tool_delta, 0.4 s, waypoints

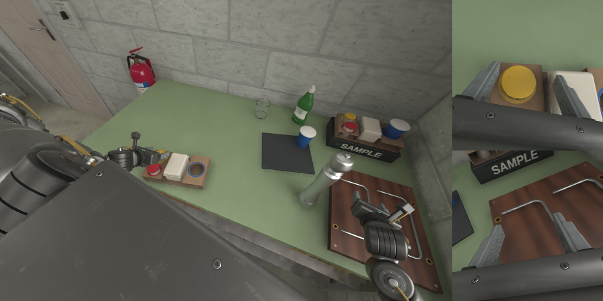R 514 590 232, 50 48 72, 82 0 -57, 71. L -311 617 477, 25 66 71, 94 0 -34, 77. Base. Head 32 52. Camera 712, 0 79 62, 100 0 0

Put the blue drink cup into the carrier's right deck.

R500500500500500500501 L586630547492503506500 B500500500 E499500
